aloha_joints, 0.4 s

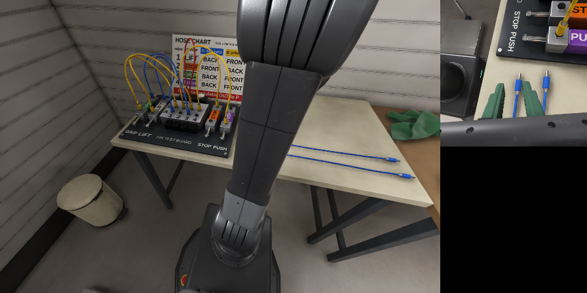R joints 12 14 94 29 92 62, 369 -13 104, -20 54 -82, 97 23 -9, 26. Torso joints 287. Base. Head 13 48. Camera -93 18 506, 65 15 -74, 23 -97 0
[0.207, 0.245, 1.642, 0.505, 1.608, 1.089, 0.24, 0.287, 0.000, 0.000, 0.000, 0.228, 0.839]

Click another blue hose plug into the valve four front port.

[0.357, 0.391, 1.599, 0.712, 1.555, 1.006, 0.24, 0.287, 0.000, 0.000, 0.000, 0.228, 0.839]
